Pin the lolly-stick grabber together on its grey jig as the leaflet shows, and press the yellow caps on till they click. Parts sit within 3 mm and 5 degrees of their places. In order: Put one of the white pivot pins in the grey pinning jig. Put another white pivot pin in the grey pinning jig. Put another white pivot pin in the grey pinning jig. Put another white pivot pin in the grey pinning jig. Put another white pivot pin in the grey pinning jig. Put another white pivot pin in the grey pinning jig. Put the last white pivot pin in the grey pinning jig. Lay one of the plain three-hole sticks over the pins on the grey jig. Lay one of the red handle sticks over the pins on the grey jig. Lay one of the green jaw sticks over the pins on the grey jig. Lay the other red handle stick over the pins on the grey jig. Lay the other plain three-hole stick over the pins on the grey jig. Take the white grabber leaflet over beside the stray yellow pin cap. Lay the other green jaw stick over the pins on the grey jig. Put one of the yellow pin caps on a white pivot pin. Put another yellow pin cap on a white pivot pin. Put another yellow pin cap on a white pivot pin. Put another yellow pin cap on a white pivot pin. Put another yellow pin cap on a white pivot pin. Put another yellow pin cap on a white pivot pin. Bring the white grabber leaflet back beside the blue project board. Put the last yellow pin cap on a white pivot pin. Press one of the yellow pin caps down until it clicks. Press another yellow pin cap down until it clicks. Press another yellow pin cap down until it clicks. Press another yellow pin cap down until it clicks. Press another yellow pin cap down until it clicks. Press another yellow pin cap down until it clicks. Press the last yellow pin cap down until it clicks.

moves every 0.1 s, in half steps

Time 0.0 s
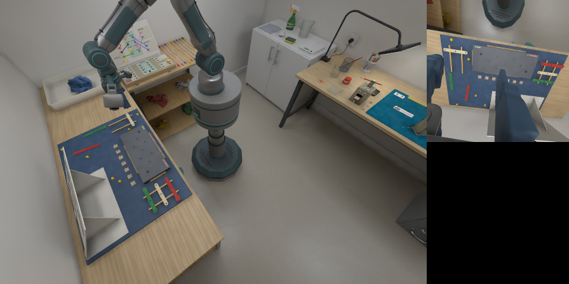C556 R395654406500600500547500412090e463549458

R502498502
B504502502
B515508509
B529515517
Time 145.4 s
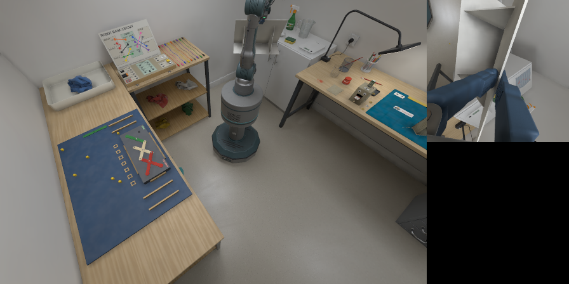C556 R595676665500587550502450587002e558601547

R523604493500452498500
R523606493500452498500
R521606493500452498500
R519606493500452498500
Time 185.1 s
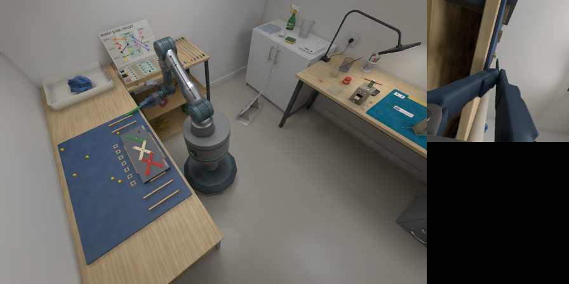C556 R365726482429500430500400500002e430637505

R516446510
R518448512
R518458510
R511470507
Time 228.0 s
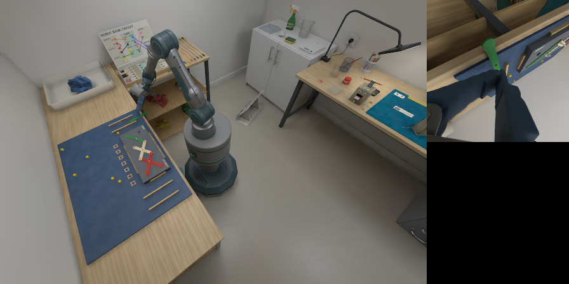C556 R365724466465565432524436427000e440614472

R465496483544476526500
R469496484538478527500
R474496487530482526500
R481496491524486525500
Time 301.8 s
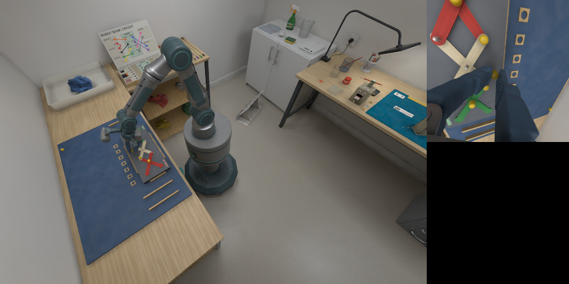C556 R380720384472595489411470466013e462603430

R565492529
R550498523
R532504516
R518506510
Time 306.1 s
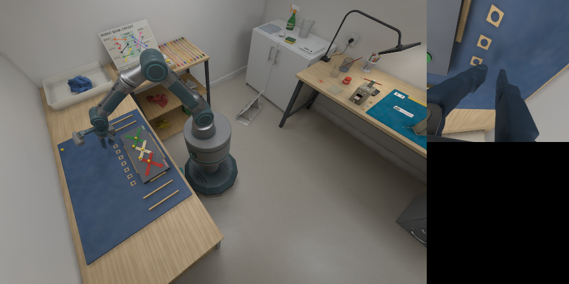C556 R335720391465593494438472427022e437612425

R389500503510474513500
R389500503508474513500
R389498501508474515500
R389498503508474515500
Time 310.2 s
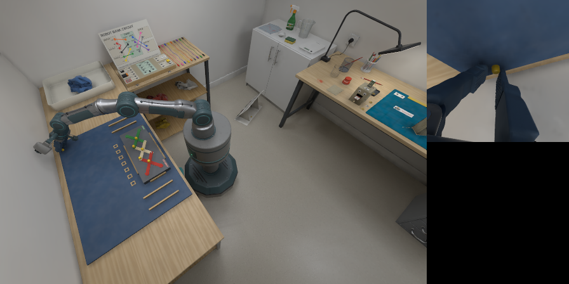C556 R258732391445581479500475403021e386666423

hold
hold
R504500499
R506496499500500498489
hold
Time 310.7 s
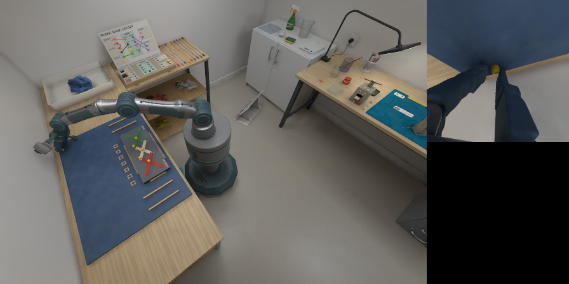C556 R258732391446581479500475403022e386667423

R504496499
hold
R504494499500500502496
hold
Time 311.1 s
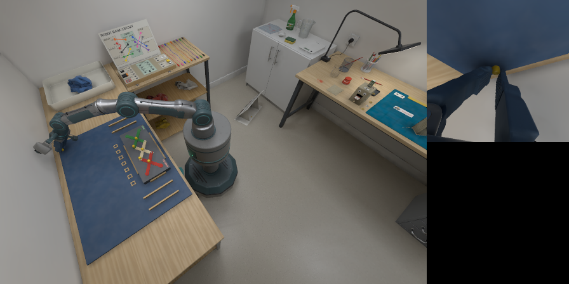C556 R258732391445581479500475403013e386667423

R504496499500500500496
R504498501500500500504
hold
hold
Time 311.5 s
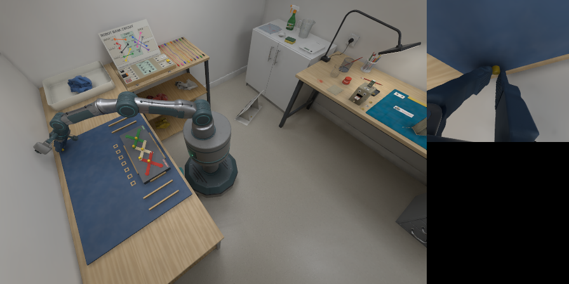C556 R258732391445581479500475403013e386666423

R504496499
R504494499
R508486499
R516476502
R543470504500506500500
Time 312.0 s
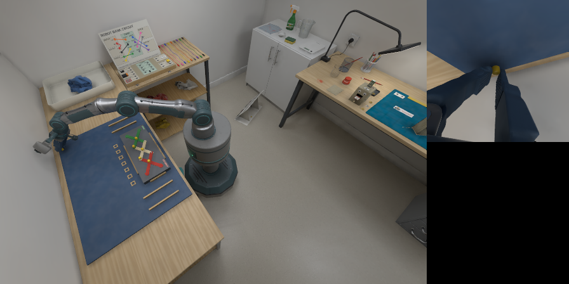C556 R259730391445581479500475403013e387664423

R574472508500512500500
R602476510500514500500
R615484512500516498500
R617488514502516498500
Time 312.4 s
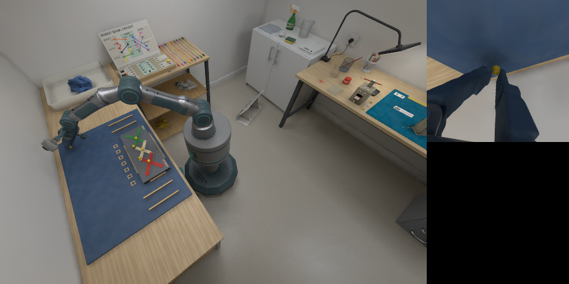C556 R277726393443580484491474404013e401640424

R617490514502516498500
R617490512502516498500
R617490514500518498500
R617490512500518498500
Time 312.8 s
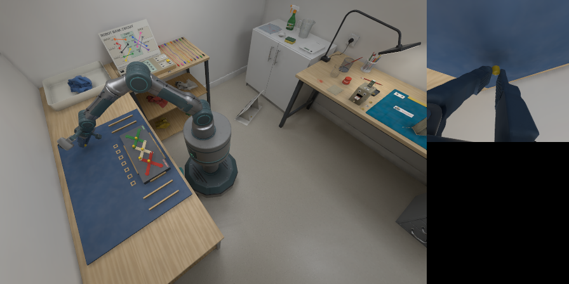C556 R300724395441580491480475405013e418624424

R617490512500518498500
R617490512501516496500
R617490514501516496500
R617490514502518498500
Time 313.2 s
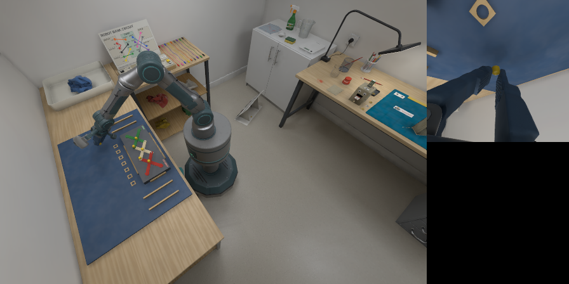C556 R324722398441581497469474408013e434613425

R617490514502518500500
R615490514502518498500
R615490514500518498500
R615490514500518498500
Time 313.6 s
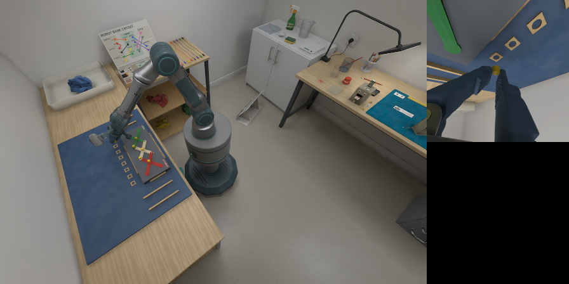C556 R347720400441581504459474413013e451606428

R615490514502518500500
R613490514502518498500
R611490513502516498500
R601492512500516498500
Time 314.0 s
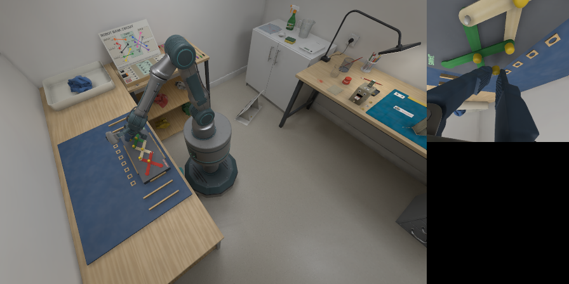C556 R371718402442581511449475418013e467602433

R587494512500516498500
R568498511502512498500
R553502507502508498500
R533506505
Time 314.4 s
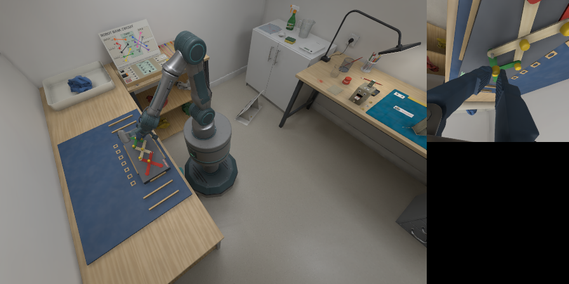C556 R386718404444581516442475422013e476601438

R519508503500504500500
hold
hold
R500498500
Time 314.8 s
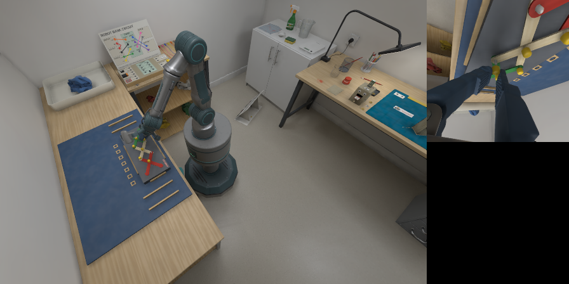C556 R388719404444581517441475423013e476601438

hold
hold
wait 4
R500500502
hold
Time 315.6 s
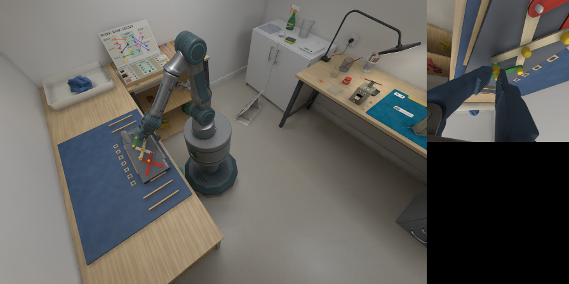C556 R388719404444581517441475423013e476601438

R500498502
hold
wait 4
R500506502
R498512502
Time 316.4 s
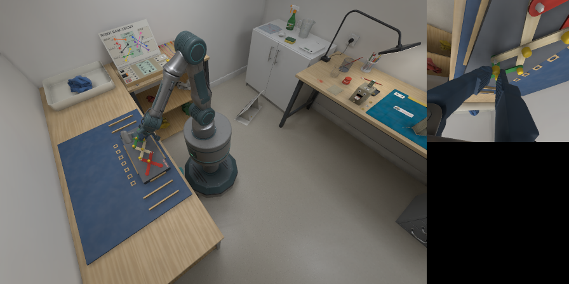C556 R388719404444581517441475423013e476601437

R498516502
R500514500
R502510500
R502504500
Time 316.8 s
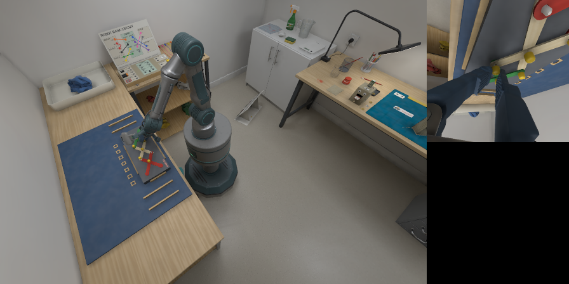C556 R387723405444581517441475423013e473601435

R502500502
hold
hold
hold
R500498500500500500510
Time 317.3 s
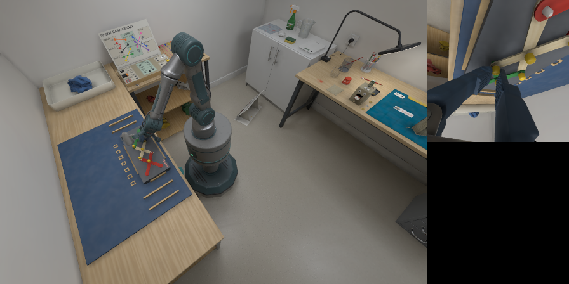C556 R387723405444581517441475423013e473601435

R502498500500500500506
R502498502
R502498502
hold
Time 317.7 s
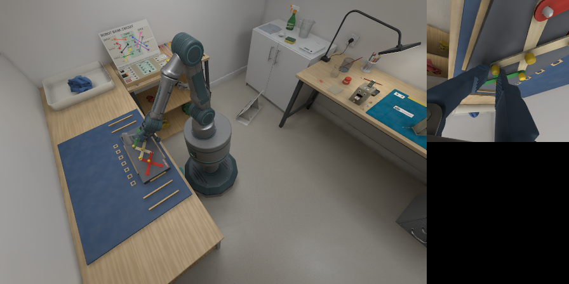C556 R387723405444581517441475423019e473601435

hold
hold
hold
R502486502
R500472500500498500513
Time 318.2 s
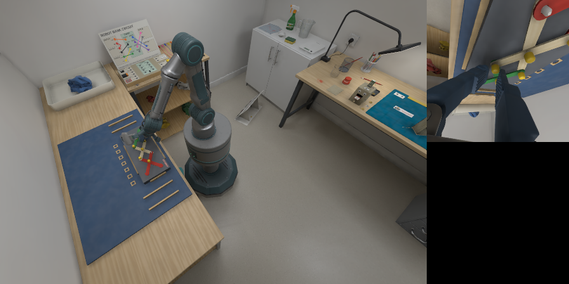C556 R387722405444581517441475423019e473601436

R496456488498494498500
R493452477495488497500
R492460473491476495500
R494472475487466492500
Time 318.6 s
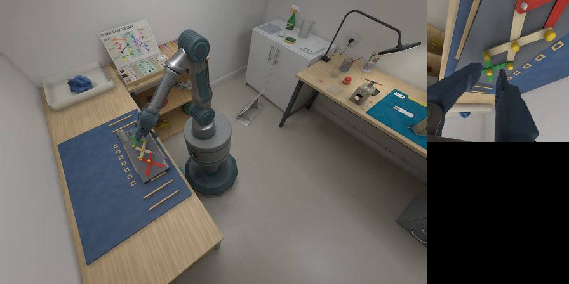C556 R386714400445583507450473418032e479601440

R497480476484460490500
R494478475484460490500
R492478473487462492500
R492478473489466491500
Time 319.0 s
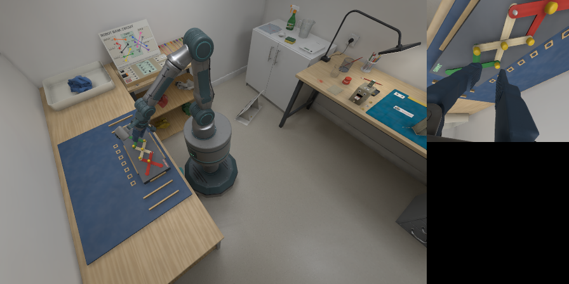C556 R385710395452586484471467410032e484601443

R496480472490466489500
R496478470490464487500
R495472464490456483500
R494466456487448480500
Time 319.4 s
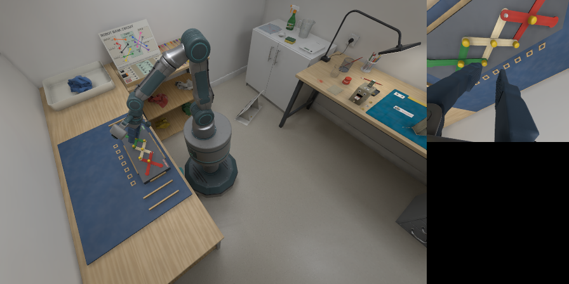C556 R383705388468589467493463407032e481601441

R493462450486440476500
R495460448486434474500
R498464454490436471500
R499472464494442473500
